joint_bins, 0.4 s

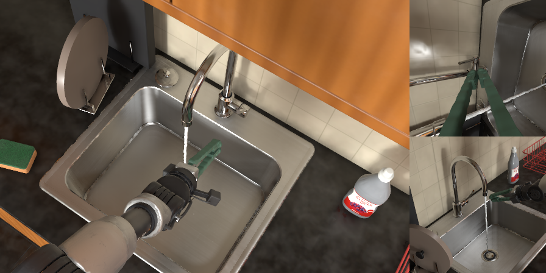R joints 109 33 16 108 -8 -20 -107, -13 -715 1053, 3 -87 -49, -26 47 -84, 0. Torso joints 177. Camera -241 -226 2115, 22 -42 -88, -83 -55 5

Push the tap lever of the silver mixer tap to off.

121 173 124 94 112 77 124 1 128
